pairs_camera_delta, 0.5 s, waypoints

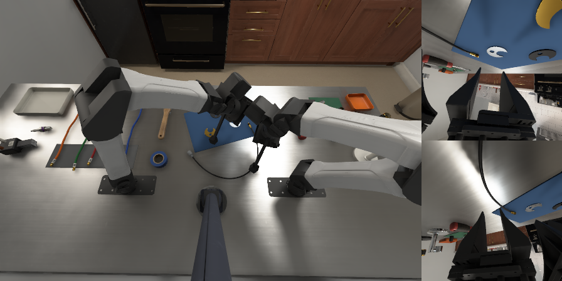R 190 11 651, 14 2 99, -95 -28 14, 32. L 96 -89 689, 49 -8 87, -71 -62 34, 43. Camera 1487, 0 -48 -88

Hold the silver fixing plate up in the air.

R: position x=-4 y=+4 z=+7 rotation rx=+2.3 ry=+0.2 rz=-6.0 | L: position x=+13 y=+3 z=+5 rotation rx=+0.1 ry=+0.8 rz=+1.0
